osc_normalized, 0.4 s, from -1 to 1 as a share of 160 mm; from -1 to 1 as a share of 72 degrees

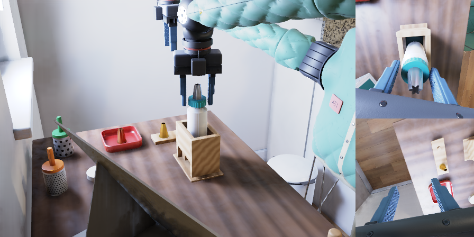R 615 -252 261, 0 0 -100, -3 100 0, 58. L 614 27 189, 0 0 -100, -98 21 0, 53. Camera 860 832 538, -21 -88 -43, -97 25 -2

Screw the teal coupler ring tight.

[0.000, 0.000, 0.000, 0.000, 0.000, 0.000, -0.06, 0.002, -0.002, -0.002, 0.004, 0.003, 0.005, 0.39]
